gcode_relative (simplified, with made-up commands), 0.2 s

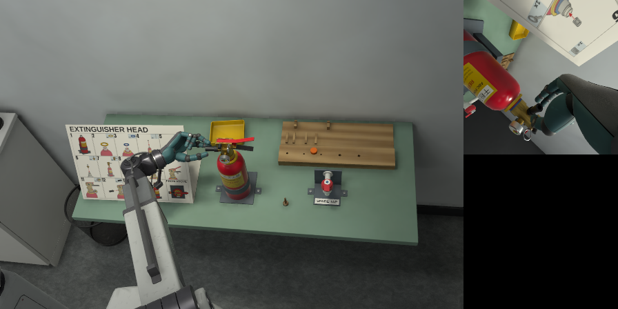R 612 162 267, 15 -99 1, 98 15 -15, 26, tips 15 27 122, 23 67 123, 6 68 123, -8 30 73, -18 31 65. Base. Camera -136 -367 1557, 48 28 -83, 29 -94 -15

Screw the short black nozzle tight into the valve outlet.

G91 G1 X0.4 Y-0.1 Z0.4 A-3.5 B22.5 C-0.8 S26.0
M100 (ring) 0.4 0.6 1.8
